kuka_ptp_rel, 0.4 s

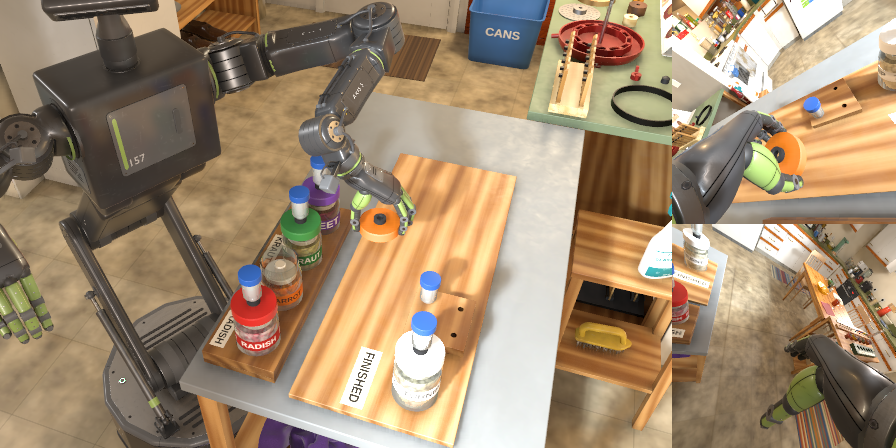R joints 52 83 -11 128 87 -98 39, 359 -351 281, 0 0 -100, 100 0 0, 96, tips 15 -12 123, 21 106 124, 4 106 125, -13 107 122, -28 104 102. L joints 114 45 -114 117 68 -92 115, 476 241 148, 0 0 -100, -70 -71 -1, 71, tips 16 -5 125, 21 -90 126, 4 -93 125, -12 -90 122, -28 -89 109. Torso joints 376. Base. Camera 1112 -414 991, -56 48 -68, 65 76 0

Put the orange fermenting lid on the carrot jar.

R: PTP_REL {A1 -1.00, A2 0.81, A3 0.32, A4 0.29, A5 0.19, A6 1.01, A7 0.06}
L: PTP_REL {A1 1.90, A2 -17.29, A3 3.64, A4 -2.38, A5 13.20, A6 -7.21, A7 18.61}
L: GRIP(57.5)
L: SET_thumb({thumb_x -0.4, thumb_y 7.0, thumb_z 0.5})
L: SET_index({index_x -0.3, index_y -3.3, index_z -0.1})
L: SET_middle({middle_x -0.4, middle_y -1.2, middle_z 0.0})
L: SET_ring({ring_x -0.7, ring_y -2.0, ring_z 0.0})
SET_torso({t1 2.0})
